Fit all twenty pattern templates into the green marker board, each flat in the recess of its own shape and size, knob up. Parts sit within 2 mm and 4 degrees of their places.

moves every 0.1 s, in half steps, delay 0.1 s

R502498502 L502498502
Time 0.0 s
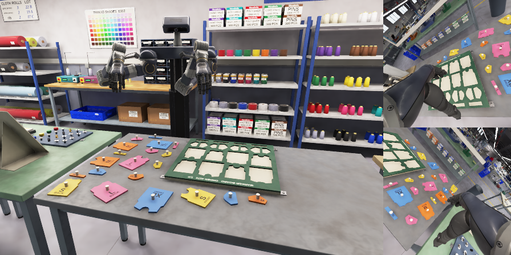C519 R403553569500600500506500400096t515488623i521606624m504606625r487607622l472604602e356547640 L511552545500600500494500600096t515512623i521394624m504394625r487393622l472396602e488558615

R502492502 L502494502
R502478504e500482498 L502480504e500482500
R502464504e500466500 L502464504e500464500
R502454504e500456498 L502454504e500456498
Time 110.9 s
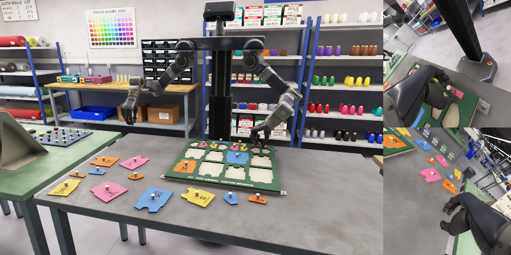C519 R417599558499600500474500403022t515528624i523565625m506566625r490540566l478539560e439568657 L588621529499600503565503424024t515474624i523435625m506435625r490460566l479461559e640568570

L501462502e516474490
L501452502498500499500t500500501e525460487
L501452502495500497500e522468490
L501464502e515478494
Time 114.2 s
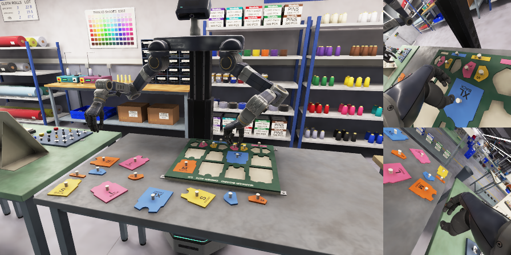C519 R379599531499600500474499403022t515528624i523565625m506566625r490540566l478539560e401568630 L549609501500600500567500426028t515475625i523432625m506432625r490460566l479461560e607560540

L429504476500466500500t501494499i500500499m500501499r500499498l500500499
L415504469500458500500t501500500i501500500m500501500r500499499l500499500e469514477
L404504466498454501500t500497499i500503500m500504499r500499498l500500498e466514474
L399506463498452501500i500503500r500500497l500500497e462516473
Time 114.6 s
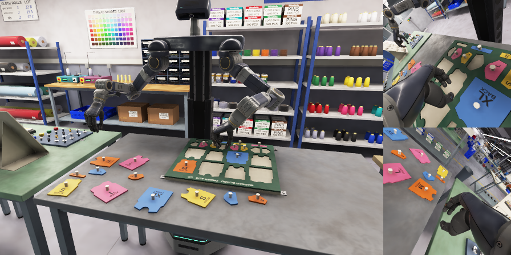C519 R379599531499600500474500403022t515528624i523565625m506566625r490540566l478539560e401568630 L533610495500600501584500445021t515469624i524433624m506434624r491460565l479461559e601563536

L399506463498450501500t500497500l500500497e457516472
L398504461498450501500t500498500m500501500r499500497l501500498e455512473
L398504461498450501500t500504501i500498500m500497501r499500503l500500503e450508470
L399506463499450502500i500499501m500498501r500500502e448506468
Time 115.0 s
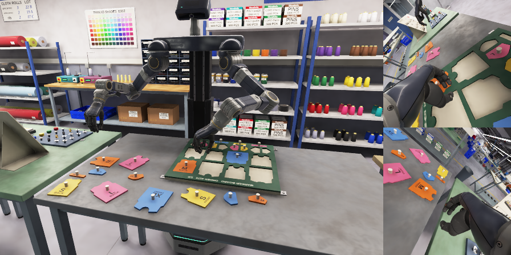C519 R379599531499600500474500403022t515528624i523565625m506566625r490540566l478539560e401568630 L508612486501600501599499484016t515467623i524436625m506437624r490460562l479461556e588566527

L397506464497450503500t500504501r500500502e443504466
L397504464496450501500r500500502e436498463
L398504461498450501500
L398504461498450501500r500500501
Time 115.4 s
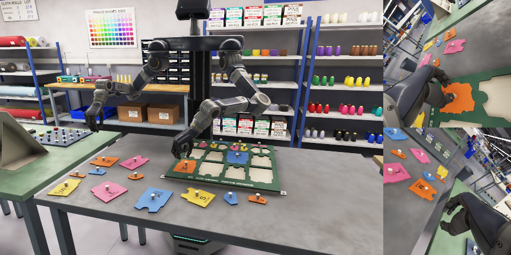C519 R379599531499600500474500403022t515528624i523565625m506566625r490540566l478539560e401568630 L487613478501600501598499518022t515472624i524435626m506435625r490460565l478461559e578566521

L398504461496450501500
L398504461496448501500
L401504463498450501500
L410504466498456501500e394472483
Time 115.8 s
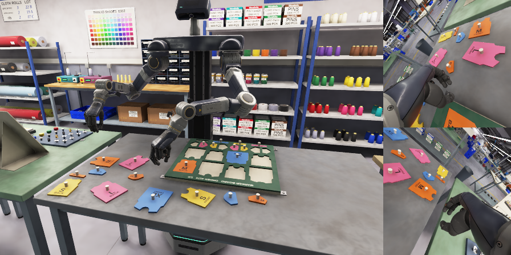C519 R379599531499600500474500403022t515528624i523565625m506566625r490540566l478539560e401568630 L464615469501600501584499554022t515472624i524435626m506435625r490460566l478461560e558564514

L421502469496460501500e400470492
L437500474496466501500e411474501
L451500480498474501500
L470504487498484501500
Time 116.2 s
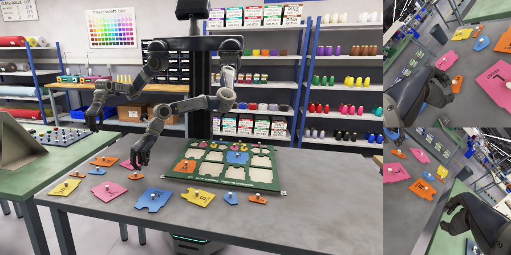C519 R379599531499600500474500403022t515528624i523565625m506566625r490540566l478539560e401568630 L446616463500600501565499576022t515472624i524435626m506435625r490460566l478461560e536558512

L484506494496490501500
L496506499
L502504501
L504502501500500500500
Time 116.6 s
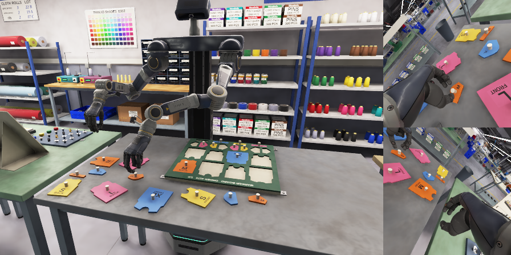C519 R379599531499600500474500403022t515528624i523565625m506566625r490540566l478539560e401568630 L441617461500600500558500582022t515472624i524435626m506435625r490460566l478461560e528556514

hold
hold
hold
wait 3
L505514503
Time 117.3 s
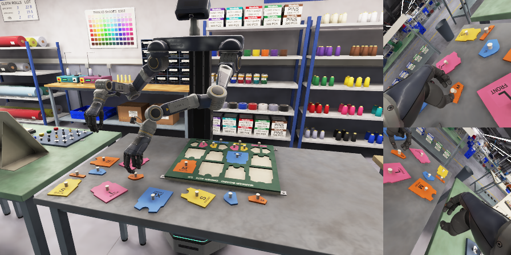C519 R379599531499600500474500403022t515528624i523565625m506566625r490540566l478539560e401568630 L441618460500600500558500582022t515472624i524435626m506435625r490460566l478461560e528556514

L507530502
L505530503
L502520501t500496500i500505500m500503500
Lt500495500m500504500
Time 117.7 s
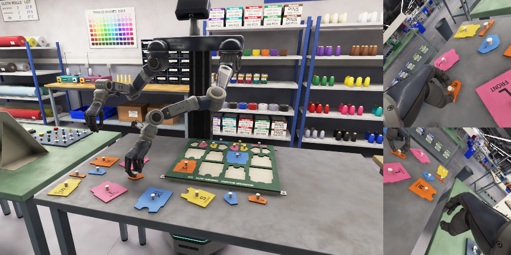C519 R379599531499600500474500403022t515528624i523565625m506566625r490540566l478539560e401568630 L442623460500600500558500582022t515472624i524435626m506435625r490460566l478461560e528558515

Lt500495500i500506500m500504500
Lt500496500i500506500m500504500
Lt500496500i500506500m500504500
Lt500496500i500506499m500504500
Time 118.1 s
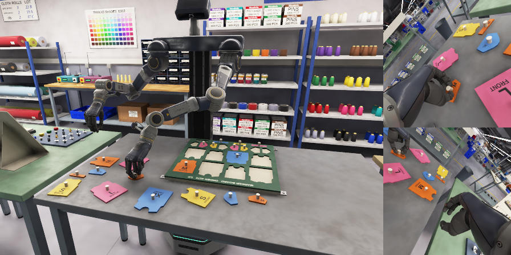C519 R379599531499600500474500403022t515528624i523565625m506566625r490540566l478539560e401568630 L441624460500600500558500582011t515467624i524441626m506439625r490460566l478461560e527558515

Lt499500500i500501499m500504500
Lm500504500
Lt500501500m500504501
Lm500504500
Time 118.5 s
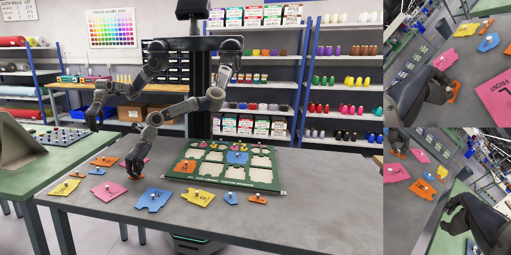C519 R379599531499600500474500403022t515528624i523565625m506566625r490540566l478539560e401568630 L441624460500600500558500582007t514466625i524444625m506445625r490460566l478461560e527558515

Lt501497499m500500499
Lt501492498i499502499m500501498r500500498l501500499
L503496503t501493498m500500499r500500497l501500497
L503478503t500495499r500500497
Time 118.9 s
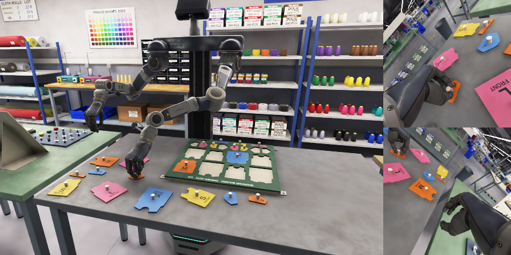C519 R379599531499600500474500403022t515528624i523565625m506566625r490540566l478539560e401568630 L442624460500600500558500582006t515465624i524444625m506446625r490460566l479461559e527558515

L506458507501504502500r500500497
L515440519499514502500m500502499l500499498
L530438535498524501500r500499498e561498479
L548458555498538499500i500503499l500499498
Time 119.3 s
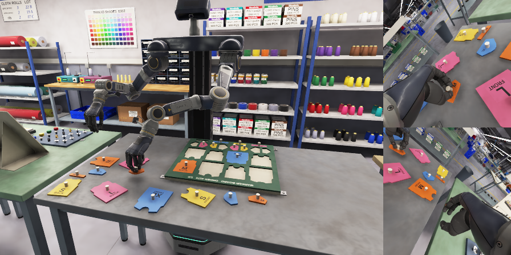C519 R378599531500600500474500403022t515528624i523565625m506566625r490540566l478539560e401568630 L443616462499600499561501579005t515464624i524443625m506446625r490460562l479460556e533558513

L559482573498550499500t500495498r500499498
L564496582500554500500t500494498i499504499
L566500582500556500500r500499498l500500499e589524515
L565500580498556501500l500500499e583516517
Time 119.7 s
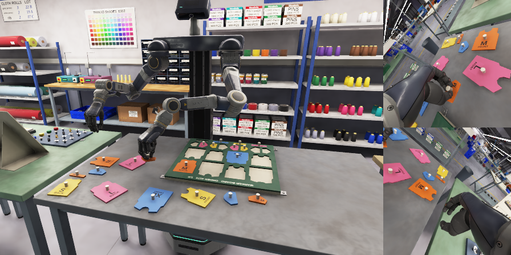C519 R379599531500600500474500403022t515528624i523565625m506566625r490540566l478539560e401568630 L454610477499600498584502554004t514464624i524443625m506446625r490459560l479459554e553563513

L563500580498556501500e576512521
L564502582500556500500e568510523
L566502582500556500500e564506524
L566500582498556501500
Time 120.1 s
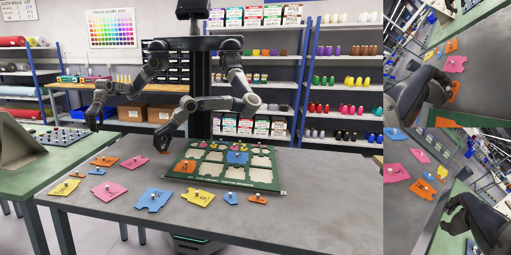C519 R379599531500600500474500403022t515528624i523565625m506566625r490540566l478539560e401568630 L470610496497600496600504509004t514464624i523444625m506446625r490458559l478459553e574567520

L565500580498556501500
L565500580501556502500
L565500580501556502500
L565502580501556502500e541492520
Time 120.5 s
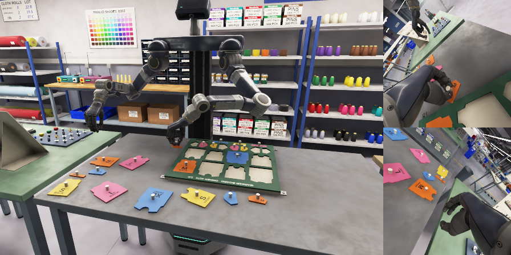C519 R379599531500600500474500403022t515528624i523565625m506566625r490540566l478539560e401568630 L482610512494600496596505472004t514464624i523444625m506446625r490458559l478459553e583568525

L565502578500556500500
L559502571500550500500
L550502563502544501500
L543506551502536501500
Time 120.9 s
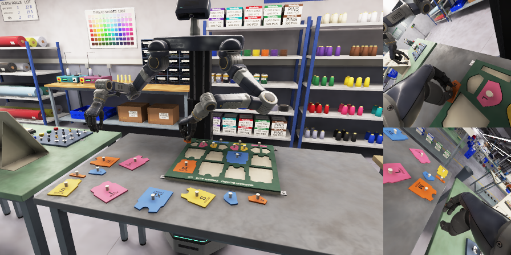C519 R379599531499600500474500403022t515528624i523565625m506566625r490540566l478539560e401568630 L496610528491600497577505436004t514464624i523444625m506446625r490458559l478459553e592566530

L534510541500528500500
L522516527500518500500
L512518515502510499500
L506512507
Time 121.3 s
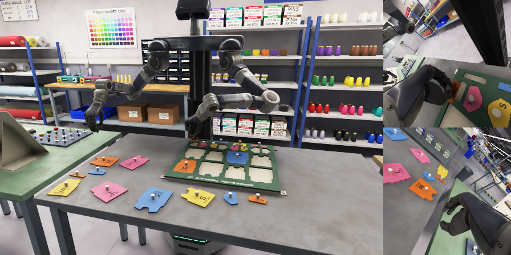C519 R379599531499600500474500403022t515528624i523565625m506566625r490540566l478539560e401568630 L503613537490599500561506421004t514464624i523444625m506446625r490458559l478459553e595566533

L503506503500502500500
hold
hold
hold
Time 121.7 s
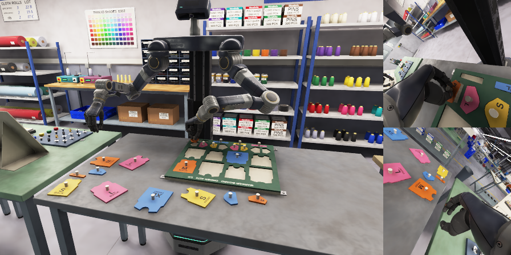C519 R379599531499600500474500403022t515528624i523565625m506566625r490540566l478539560e401568630 L503615538490599500560506420004t514464624i523444625m506446625r490458559l478459553e595567533

hold
Lt501496499l500500499
L500500500
hold
L501500502
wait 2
L499512502504498499500
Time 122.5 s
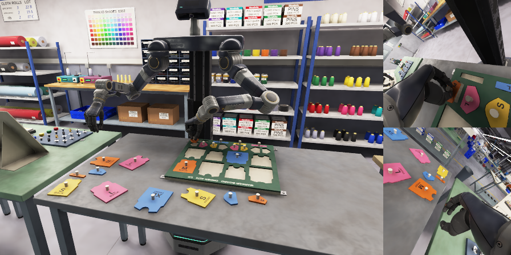C519 R379599531499600500474500403022t515528624i523565625m506566625r490540566l478539560e401568630 L503615538490599500560506420004t514464624i523444625m506446625r490458559l478459553e595567533

L496524501506496500500
L496522501504496501500
L501514502e499500498
L502508501e501496496
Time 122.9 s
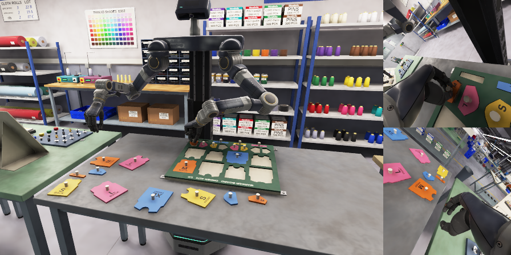C519 R379599531499600500474500403022t515528624i523565625m506566625r490540566l478539560e401568630 L502619538490599504562509422004t514464624i523444625m506446625r490458559l478459553e594569534

L504504501
L507502504
L510504506
L505506505502500493500
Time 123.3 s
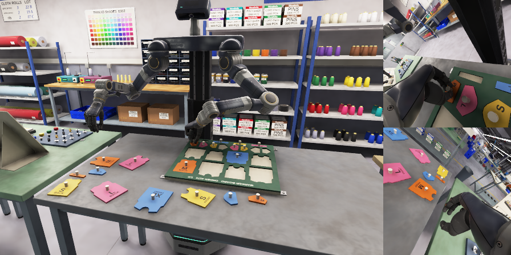C519 R379599531499600500474500403022t515528624i523565625m506566625r490540566l478539560e401568630 L503620538490599503561509422004t514464624i523444625m506446624r490458559l478459553e595568534

L499504502503500489500
L498504501504500491500
L498504499502500493500t501496499i500502499m500501500
Lt500499500i500501500
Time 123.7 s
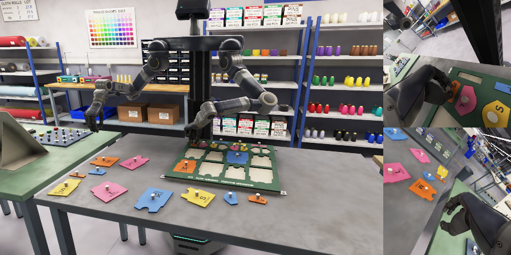C519 R379599531499600500474500403022t515528624i523565625m506566625r490540566l478539560e401568630 L503621538496600506562507422005t514464624i523444625m506446625r490458559l478459553e592568532

Lt499501500i499500500m500499500
Lt499503500i499498500m500498500
Lt499504500i500497499m500497499
Lt500506500i500496499m500496499
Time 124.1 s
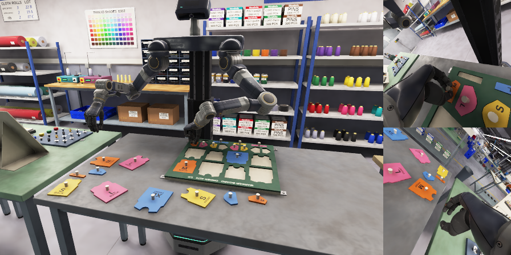C519 R379599531499600500474500403022t515528624i523565625m506566625r490540566l478539560e401568630 L503621538498600506562506422007t515465624i523442625m506444625r490458559l478459553e591568531

Lt500509501i500494500m500491500r500501503l500500502
Lt500510501i500495501r500502503
Lt500509501m500495501r500503504l501501505
Lt500509501r500502503
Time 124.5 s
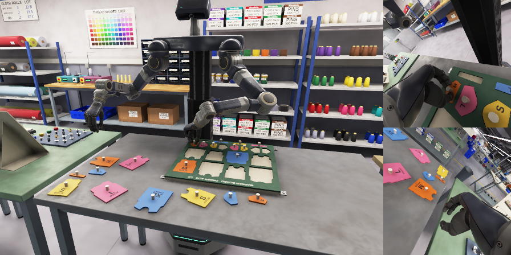C519 R379599531499600500474500403022t515528624i523565625m506566625r490540566l478539560e401568630 L502621538497600506562506422019t515470624i523436625m506436625r490460561l478460554e591568531

L502502499t501508501r500500502l501501504
Lr500500502l500500502
Lr500499501
Lr500499501l500500501
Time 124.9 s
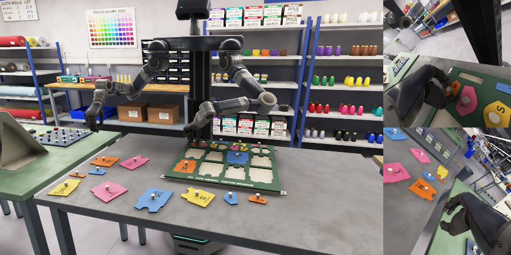C519 R379599531499600500474500403022t515528624i523565625m506566625r490540566l478539560e401568630 L502621538497600506562506422024t515474624i523435626m506435625r490461564l479461559e591568531

Lt500504501r500499501
L504500499t500508501i500496500m500496500
L504482499
L502462493500498500500t500507501
L501452473500486500500t500498500
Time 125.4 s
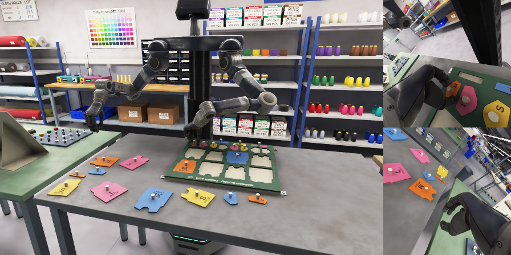C519 R379599531499600500474500403022t515528624i523565625m506566625r490540566l478539560e401568630 L503618538498600506562506422034t515481625i523432626m506432625r490460565l479461560e592567530

L502454446500472500500t500495500
L502472417498460499500t500494499
L503492398498450499500t500493500i500503500m500504500e511492501
L503500389498446501500t500495499m500502500e508492500
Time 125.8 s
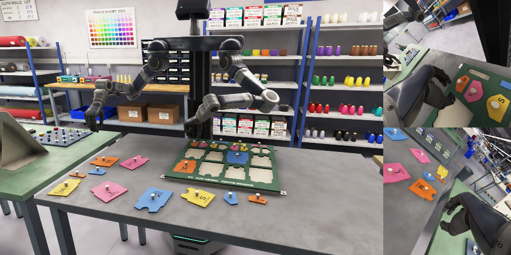C519 R379599531499600500474500403022t515528624i523565625m506566625r490540566l478539560e401568630 L502611526497600505576505436031t515477625i523431626m506431625r490460565l479461560e594565530

L503500389498446501500t500493499i500504499m500503499r500500498l500500497
L503498389498446499500t500498500i500502500m500501500r500500501l500501500
L503500389498446499500t500495499i500503499m500502499r500500499l500500499
L501500390498446499500t500501500i501500500m500500501r500500501l500500501e488490480
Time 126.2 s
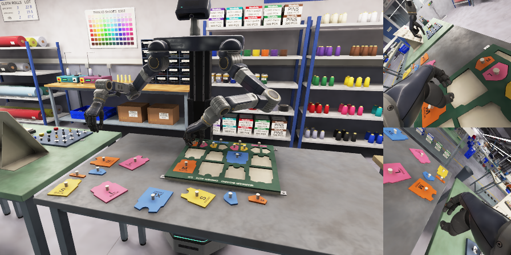C519 R379599531499600500474500403022t515528624i523565625m506566625r490540566l478539560e401568630 L503610501497600503596504472021t516470624i523435625m506434625r490460565l479461558e594564529

L501500390498446499500i500499500l500500501e485484475
L503498389498446499500t499503501e480484472
L501500390499446498500
L501500390497446497500
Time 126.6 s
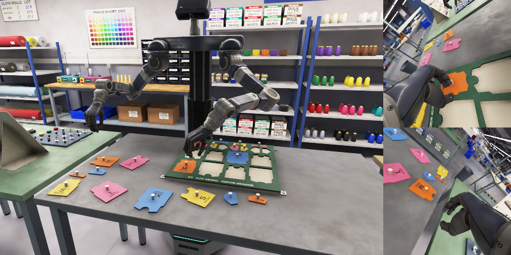C519 R379599531499600500474500403022t515528624i523565625m506566625r490540566l478539560e401568630 L503611476497600501599502514021t515471624i523435625m506434626r491460565l478461559e591561524

L501498390497446497500
L501498388498444499500e458474460
L499500390498446499500e451470457
L501500402498452499500
